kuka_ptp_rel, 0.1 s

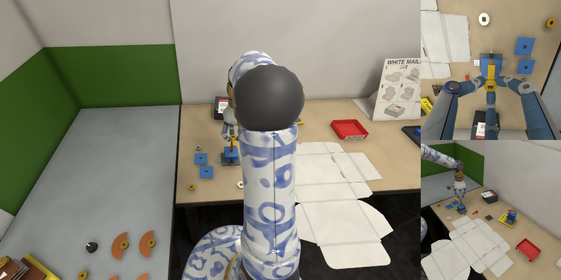R joints -3 22 -18 99 8 61 -69, 503 -88 146, -1 0 -100, 63 78 0, 21, tips 0 -19 147, 16 9 146, -16 10 146. Torso joints 486. Base. Head -15 47. Camera 17 131 691, 66 -17 -73, -26 -97 0

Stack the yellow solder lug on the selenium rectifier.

PTP_REL {A1 0.06, A2 0.40, A3 0.12, A4 0.49, A5 0.15, A6 -0.87, A7 -0.09}
GRIP(7.0)
